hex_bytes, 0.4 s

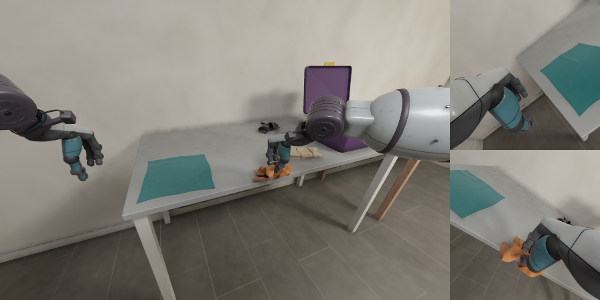R 190 338 504, -1 100 1, -34 -2 94, 0, tips 22 51 151, 30 71 154, 7 69 154. L -414 276 414, -1 100 1, 22 1 -98, 56, tips 21 -20 153, 30 -96 155, 5 -96 155. Base. Head -16 28. Camera 1210, 0 47 88, 100 0 0

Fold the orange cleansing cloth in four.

80A9105D481F7F2800FFF80080080080080080080080080080080080080080080087A800800800800800800800800800800800800800800
